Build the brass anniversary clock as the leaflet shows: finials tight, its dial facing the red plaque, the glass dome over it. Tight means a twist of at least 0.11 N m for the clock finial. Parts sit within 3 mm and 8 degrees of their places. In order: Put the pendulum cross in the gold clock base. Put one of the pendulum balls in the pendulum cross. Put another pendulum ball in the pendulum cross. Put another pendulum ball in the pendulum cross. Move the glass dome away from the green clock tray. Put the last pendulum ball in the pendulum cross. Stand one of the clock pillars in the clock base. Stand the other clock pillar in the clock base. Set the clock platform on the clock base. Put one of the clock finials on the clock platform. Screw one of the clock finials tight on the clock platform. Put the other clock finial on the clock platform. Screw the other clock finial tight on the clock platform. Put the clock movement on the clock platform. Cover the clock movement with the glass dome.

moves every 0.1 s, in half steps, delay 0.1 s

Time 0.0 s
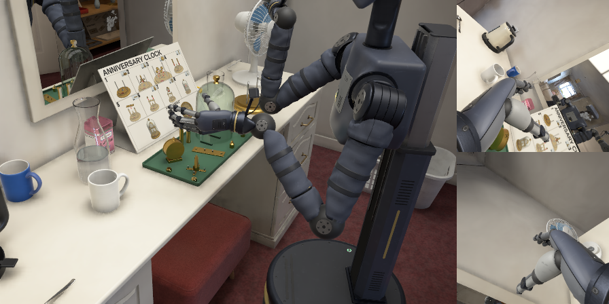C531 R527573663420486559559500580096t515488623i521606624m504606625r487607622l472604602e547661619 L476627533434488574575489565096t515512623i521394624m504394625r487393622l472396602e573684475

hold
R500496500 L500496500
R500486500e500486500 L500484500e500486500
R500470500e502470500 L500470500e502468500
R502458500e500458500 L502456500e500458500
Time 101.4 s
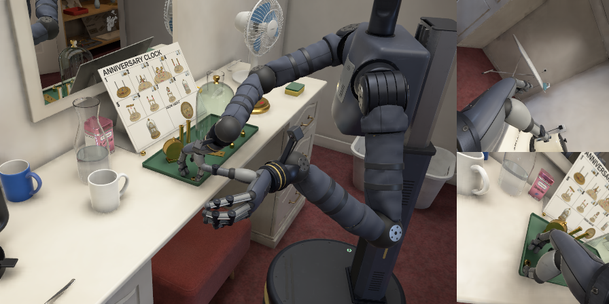C531 R479685527494600498423496564036t515521624i524573625m506573626r490540566l478539560e532628586 L494619418401488489490490599096t515512623i521394624m504394625r487393622l472396602e601671455

R492502505
R490502505
R492502505
R498502502
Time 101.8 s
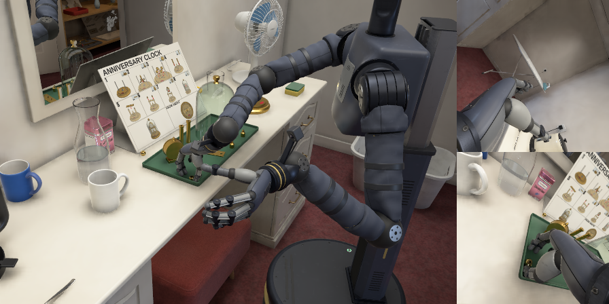C531 R477686528494600498423496564036t515521624i524573625m506573626r490540566l478539560e532628587 L494619418401488489490490599096t515512623i521394624m504394625r487393622l472396602e601671455

R504502498
hold
R500504500
R494504503t499499500
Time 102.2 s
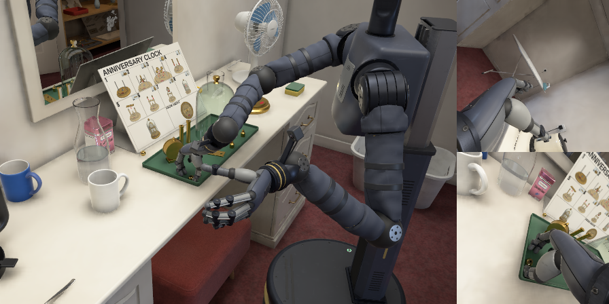C531 R477686528493600498423496564036t515522624i524573625m506573626r490540566l478539560e532628586 L494619418401488489490490599096t515512623i521394624m504394625r487393622l472396602e601671455

R487504507
R483504511e496492502
R483504511
R483504513t501505500
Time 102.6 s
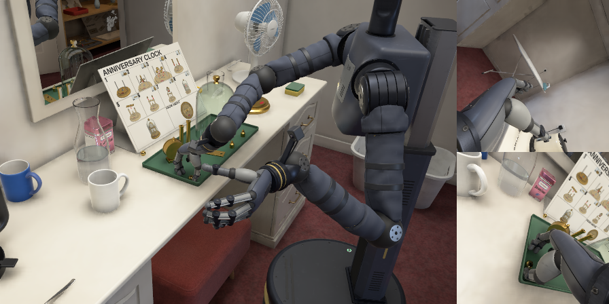C531 R475686529494600498423497564041t513517624i524573625m506573626r490540566l478539560e531627587 L494619418401488489490490599096t515512623i521394624m504394625r487393622l472396602e601672455

R483504511t502506500
R483504513t502507500
R485504511t502507500
Rt502507500
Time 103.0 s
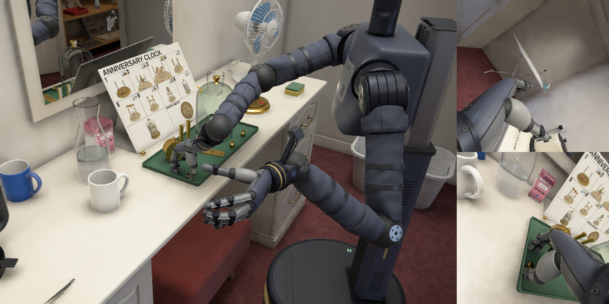C531 R472686531494600498423497564039t514518625i524573625m506573626r490540566l478539560e531626587 L494619418401488489490490599096t515512623i521394624m504394625r487393622l472396602e601672455

R496504504t502507499
R498504502t502507499
hold
hold
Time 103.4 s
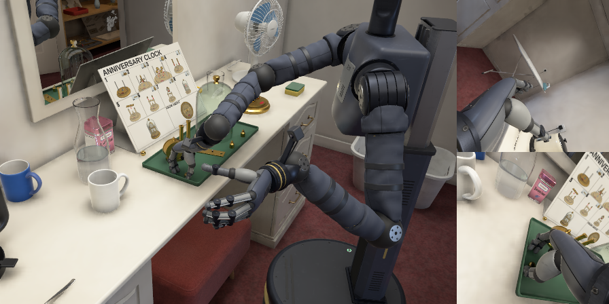C531 R471686531494600498423497564035t515522624i524573625m506573626r490540566l478539560e531626587 L494619418401488489490490599096t515512623i521394624m504394625r487393622l472396602e601672455

R508498503502494496500
R514496501503490492500
R518498500503488492500t500499500
R518500498502490494500t499502500i500497500m500495499
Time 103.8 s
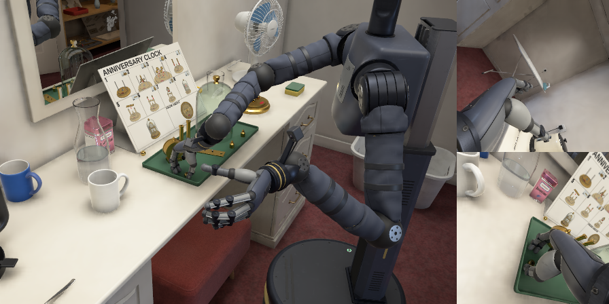C531 R473686531498600499420499560032t516526624i524573625m506573626r490540566l478539560e531626589 L494619418401488489490490599096t515512623i521394624m504394625r487393622l472396602e601672455

R512502499502494496500i500496500m500494499
R504504500
R500504500i500496500m500497500
Ri500501500m501500500
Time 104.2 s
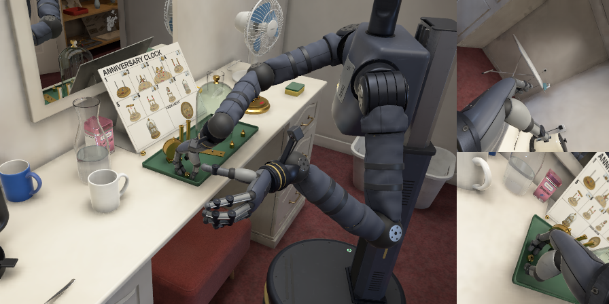C531 R476686531500600500418500557026t515527624i524569625m506567625r490540566l478539560e531627589 L494619418401488489490490599096t515512623i521394624m504394625r487393622l472396602e601671455

R500502500t500504499i499499500m500498499r500500499l501500499
Rt501506499i499499500m500497499r500500497l501500497
Rt501508498i499497499
Ri500497500m500497500r500500497l501500497
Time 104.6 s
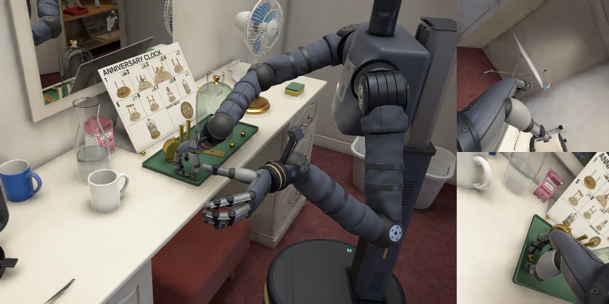C531 R476686531500600500418500557017t516533623i523567625m506564624r490540563l479539557e531627589 L494619418401488489490490599096t515512623i521394624m504394625r487393622l472396602e601671455

Rt500504499i500497500m500498500r500500497l501500498
Rl500500498
Rt500503500i500497500m500498500r500500497l500500498
Rl500500498
Rt500502500r500501497l500501498
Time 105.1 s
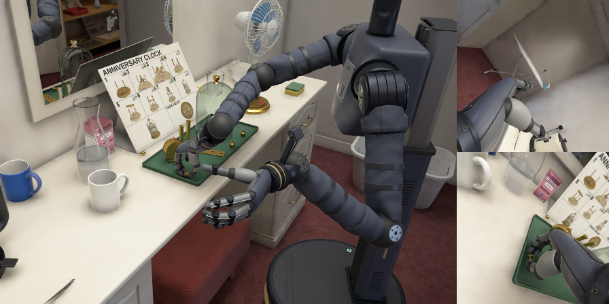C531 R475686531500600500418499557014t516535622i523565625m506563624r491540560l479539555e531627589 L494619418401488489490490599096t515512623i521394624m504394625r487393622l472396602e601671455

Rt500503499i500498499m500498499l500501498
R500498500t500499500i500500499m500499499
R500494500i500501500r499501499l500501499
R500488500t499498501m500499500r499501500l500501500
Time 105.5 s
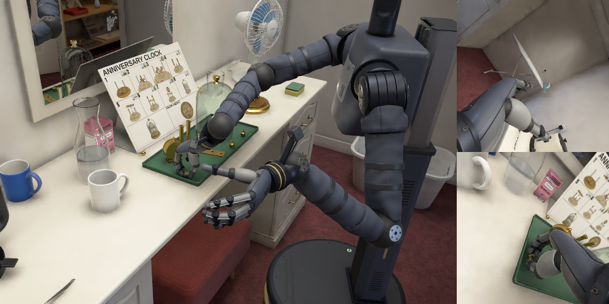C531 R476686531500600500418500557013t516535623i523564624m506562624r491541558l479540552e531627589 L494619418401488489490490599096t515512623i521394624m504394625r487393622l472396602e601672455

R500482500i500500501r499501501l500500501
R500478502t500500501i500499500r500500502
R500500500t500499501i500498500m500499501r500498508l501498507
Rt500502501i500496500m500497501
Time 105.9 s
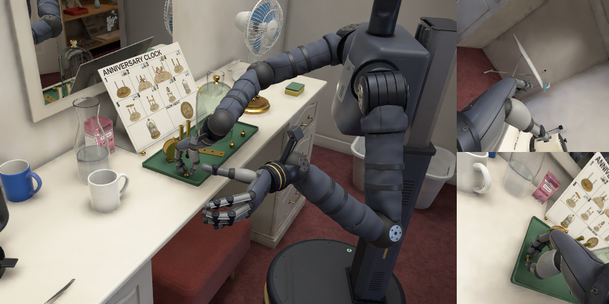C531 R476683531500600500418500557014t515534624i523564625m506562625r490541560l479540554e530626590 L494619418401488489490490599096t515512623i521394624m504394625r487393622l472396602e601671455

Rt500503501r500499506
Rt500504500i500496500m500495500l500500502
Rt500505500i500496500m500495500
Rt500505500i500496500m500495500
